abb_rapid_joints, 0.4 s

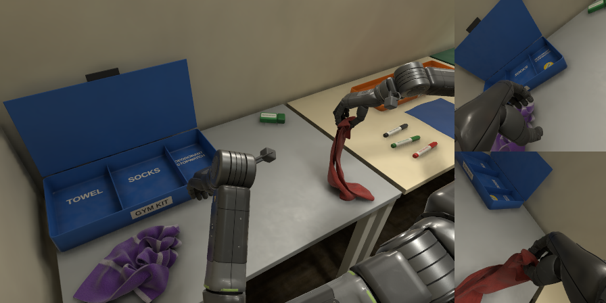R joints 102 43 -76 120 67 -74 50, 493 -77 213, 10 5 -99, 87 47 11, 4, tips 16 43 122, 22 61 125, 4 62 125, -12 58 121, -28 59 109. L joints 30 70 9 122 66 -95 31, 435 404 192, 0 0 -100, -100 -9 0, 51, tips 15 -14 124, 21 -80 125, 4 -80 126, -12 -81 121, -28 -83 109. Torso joints 187. Base. Camera -42 607 777, 69 -35 -64, -47 -88 -3
T_ROB_R: MoveAbsJ [101.6,43.3,-75.7,119.5,66.9,-74.0,49.9], vmax, fine, tool0;
T_ROB_R: g_MoveTo 3.9;
T_ROB_R: Set_thumb [16.5,42.8,121.9];
T_ROB_R: Set_index [21.8,61.5,125.2];
T_ROB_R: Set_middle [4.3,61.9,124.5];
T_ROB_R: Set_ring [-12.4,57.5,121.5];
T_ROB_R: Set_little [-28.0,59.4,109.2];
T_ROB_L: MoveAbsJ [29.7,69.8,8.6,122.5,66.3,-94.5,31.4], vmax, fine, tool0;
T_ROB_L: g_MoveTo 51.4;
T_ROB_L: Set_thumb [15.0,-13.7,124.2];
T_ROB_L: Set_index [20.9,-80.2,125.5];
T_ROB_L: Set_middle [3.9,-80.1,125.6];
T_ROB_L: Set_ring [-12.3,-80.8,121.3];
T_ROB_L: Set_little [-27.7,-83.0,109.0];
Set_torso [187.1];
Set_base [0.0,0.0,0.0];

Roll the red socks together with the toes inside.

T_ROB_R: MoveAbsJ [93.5,35.9,-79.7,108.3,54.1,-64.8,48.9], vmax, fine, tool0;
T_ROB_R: g_MoveTo 0.0;
T_ROB_R: Set_thumb [18.9,64.5,110.9];
T_ROB_R: Set_index [20.3,45.8,118.7];
T_ROB_R: Set_middle [4.8,55.5,122.2];
T_ROB_R: Set_ring [-12.3,56.8,121.2];
T_ROB_R: Set_little [-27.9,60.2,109.3];
T_ROB_L: MoveAbsJ [29.7,69.8,8.7,122.5,66.4,-94.5,31.4], vmax, fine, tool0;
T_ROB_L: g_MoveTo 51.7;
T_ROB_L: Set_thumb [15.1,-13.5,124.2];
T_ROB_L: Set_index [20.9,-80.4,125.5];
T_ROB_L: Set_middle [4.0,-80.2,125.6];
T_ROB_L: Set_ring [-12.3,-81.0,121.3];
T_ROB_L: Set_little [-27.7,-83.1,109.0];
